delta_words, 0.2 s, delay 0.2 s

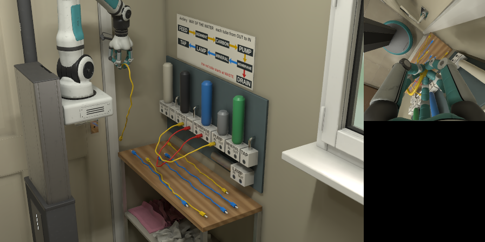R -282 644 2250, -7 99 13, 97 4 23, 10, tips 0 -10 142, 15 -5 144, 6 11 143, -6 14 144, -13 -6 144. Base. Camera 1956, 0 38 93, 100 1 0

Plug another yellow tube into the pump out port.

R right 13 down 38 near 88 cw 9 tipleft 8 open 13t500520486i474512479m483466464r512461465l529528465 B500500500
